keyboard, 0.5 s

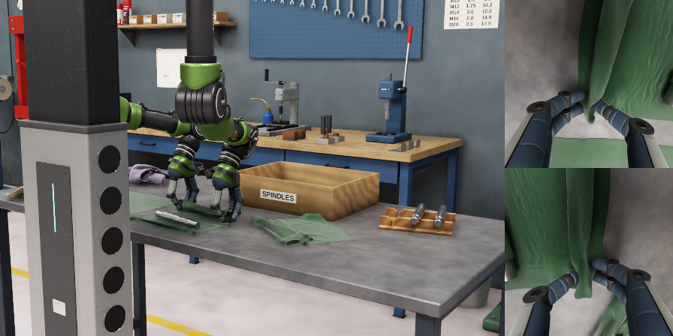R -70 442 1729, 2 100 2, 65 -3 76, 11, tips 0 -14 144, 12 13 146, -12 14 146. L -208 442 1867, 2 100 3, -65 4 -76, 11, tips 0 13 144, 12 -14 146, -12 -14 146. Base. Camera 458, 0 17 99, 100 0 0

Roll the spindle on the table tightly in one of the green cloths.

R> d5 w6 z78 thumb 0 -25 -3 index 0 13 -1 middle 0 13 -1 L> d5 w6 k1 z81 thumb 0 25 -4 index 0 -12 -1 middle 0 -13 -1
